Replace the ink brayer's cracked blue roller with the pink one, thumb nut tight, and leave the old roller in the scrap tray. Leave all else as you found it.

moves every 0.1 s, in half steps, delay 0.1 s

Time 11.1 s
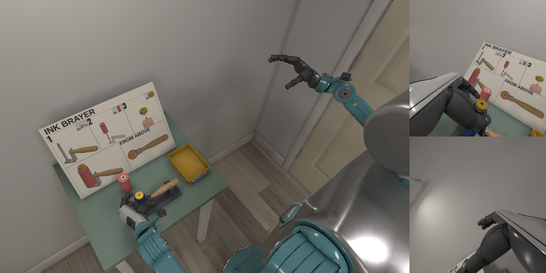C553 R572642423406496466468481593096t515488623i521606624m504606625e678683382 L459716345511550586599500488027t515482624i515424625m506456575e529694248

Le467478473
Le454468463
Le453466465
L500500500e456466473
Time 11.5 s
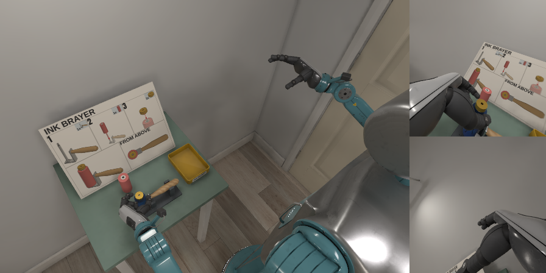C553 R572642423406496466468481593096t515488623i521606624m504606625e678684382 L459716345511550586599500488027t515482624i515424625m506456575e521688242

Le458466478
Le462466481
Le463468485
L500500500500500500500e465470489
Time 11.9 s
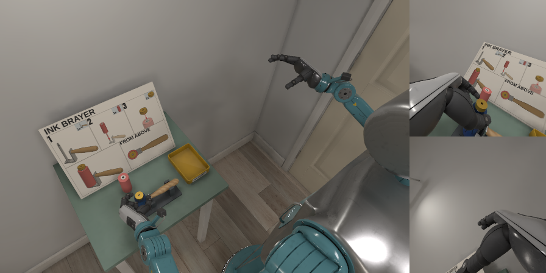C553 R572641423406496466468481593096t515488623i521606624m504606625e678683382 L459716345511550586599500488027t515482624i515424625m506456575e513681238

Le466470492
Le467470494
Lt500499500i500501500e468470496
Lt500494500i500506500
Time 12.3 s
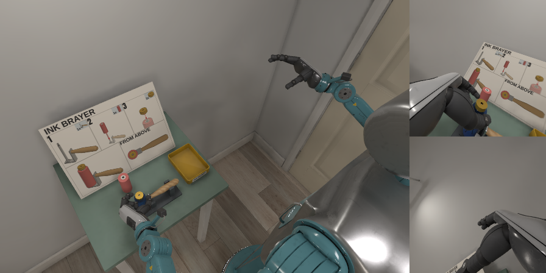C553 R572642423406496466468481593096t515488623i521606624m504606625e678684382 L459716345510550586599500488027t515482624i515424625m506456575e506675237

L498502501t500488500i500512500e491492499
Lt500488500i500512500e496496502
Lt500489500
Lt500501500i500502499
